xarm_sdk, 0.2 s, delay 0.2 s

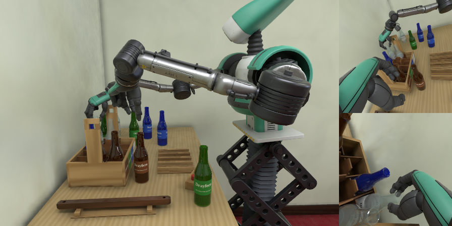R 729 -107 988, 25 -16 -96, 80 59 11, 20, tips 14 29 124, 24 63 126, 5 64 126, -10 42 56, -22 41 51. L 503 251 1093, -13 -29 -95, -50 84 -18, 42, tips 15 -18 124, 23 -75 125, 7 -75 125, -10 -40 66, -22 -39 60. Base. Camera 418 922 1238, -3 -98 -21, -100 4 -1
right.set_servo_cartesian([729.4, -106.5, 988.2, 173.6, 15.7, 124.7])
right.set_gripper_position(177)
right.move_thumb(14.4, 28.7, 124.2)
right.move_index(23.9, 63.2, 125.5)
right.move_middle(5.4, 64.2, 125.5)
right.move_ring(-10.1, 42.4, 56.1)
right.move_little(-21.8, 41.4, 50.8)
left.set_servo_cartesian([503.1, 251.4, 1093.1, -169.0, -14.8, -152.1])
left.set_gripper_position(372)
left.move_thumb(14.8, -18.5, 124.1)
left.move_index(23.4, -75.5, 125.3)
left.move_middle(6.7, -75.5, 124.8)
left.move_ring(-10.0, -39.9, 65.6)
left.move_little(-21.7, -39.1, 59.5)
base.move(0.0, 0.0, 0.0)

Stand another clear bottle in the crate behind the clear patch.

right.set_servo_cartesian([728.7, -107.5, 973.7, 173.5, 15.5, 124.7])
right.set_gripper_position(217)
right.move_thumb(14.3, 26.2, 124.5)
right.move_index(23.9, 66.1, 125.6)
right.move_middle(5.4, 67.1, 125.8)
right.move_ring(-10.6, 41.9, 56.7)
right.move_little(-21.4, 41.4, 50.8)
left.set_servo_cartesian([502.3, 251.7, 1093.4, -169.0, -14.8, -152.1])
left.set_gripper_position(373)
left.move_thumb(14.9, -17.9, 124.2)
left.move_index(23.4, -75.5, 125.2)
left.move_ring(-10.0, -39.9, 65.4)
left.move_little(-21.1, -39.2, 59.0)
base.move(0.0, -0.1, 0.0)
